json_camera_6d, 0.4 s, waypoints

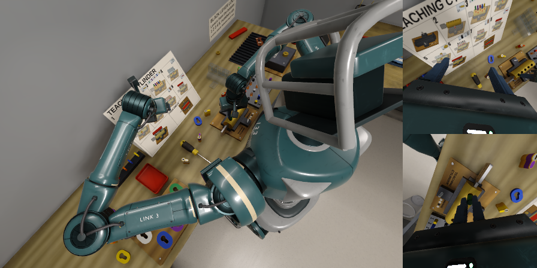R 140 -87 847, 7 46 88, -98 19 -3, 12. L -171 -87 673, -4 -6 100, 98 -20 2, 90. Base. Camera 823, -7 -46 -88
{"right": {"position": [0.140, -0.087, 0.847], "rotation": [0.183, 0.866, -0.466, -0.981, 0.193, -0.027], "gripper": 0.012}, "left": {"position": [-0.171, -0.087, 0.673], "rotation": [-0.195, -0.979, -0.065, 0.980, -0.197, 0.025], "gripper": 0.090}, "base": [0.000, 0.000, 0.000]}

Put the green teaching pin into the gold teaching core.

{"right": {"position": [0.141, -0.087, 0.849], "rotation": [0.183, 0.867, -0.464, -0.981, 0.189, -0.034], "gripper": 0.000}, "left": {"position": [-0.171, -0.087, 0.673], "rotation": [-0.195, -0.979, -0.065, 0.980, -0.197, 0.025], "gripper": 0.090}, "base": [0.000, 0.000, 0.000]}
